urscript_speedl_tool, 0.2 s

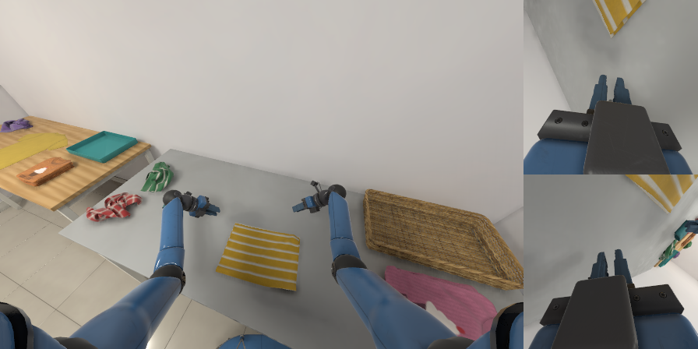R 176 727 540, -64 75 18, -74 -53 -41, 16. L -233 726 526, 61 75 26, -68 66 -33, 16. Base. Head 0 42. Camera 1600, 0 67 74, 100 0 0

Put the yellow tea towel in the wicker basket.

speedl(in_tool([0.000, 0.000, 0.000, 0.00, 0.00, 0.00]), a=5) # right
rq_move(211) # right
speedl(in_tool([0.000, 0.000, 0.000, 0.00, 0.00, 0.00]), a=5) # left
rq_move(212) # left
set_base([0.000, 0.001, 0.00])
set_head([0.00, 0.00])
